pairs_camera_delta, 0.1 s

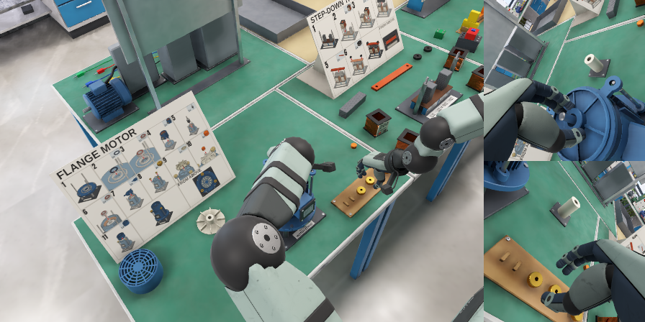R 346 51 983, 10 63 77, -54 -61 58, 36, tips 12 15 104, 20 64 105, 5 64 105, -8 34 55. L 105 30 882, 11 62 78, 16 76 -63, 24, tips 12 -19 104, 20 -56 105, 5 -56 105, -9 -35 48. Base. Camera 902, -10 -63 -77

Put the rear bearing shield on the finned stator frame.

R: position x=+0 y=+0 z=+0 grip=+1 thumb thumb_x=+0 thumb_y=-1 thumb_z=+1 index index_x=+0 index_y=+1 index_z=+0 middle middle_x=+1 middle_y=+1 middle_z=+0 ring ring_x=+0 ring_y=+0 ring_z=+0 | L: position x=+1 y=+3 z=+3 grip=-15 thumb thumb_x=+2 thumb_y=-23 thumb_z=-7 index index_x=-1 index_y=+11 index_z=-4 middle middle_x=+0 middle_y=+11 middle_z=-4 ring ring_x=+0 ring_y=+1 ring_z=+1 | base forward=+0 left=+0 turn_left=+0.0
